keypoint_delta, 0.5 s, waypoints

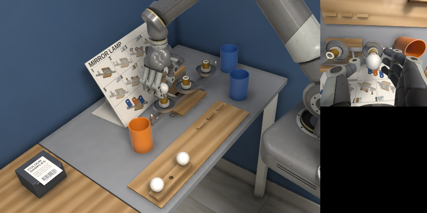R -62 776 1097, -2 100 -2, -66 -3 -75, 51, tips 0 -38 176, 30 35 178, 0 36 178, -30 35 178. Base. Camera 948, -6 62 78, 100 9 0

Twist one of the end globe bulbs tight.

R498500500474500510534500489t500500500i500500500m500500500r500500500 B500500500
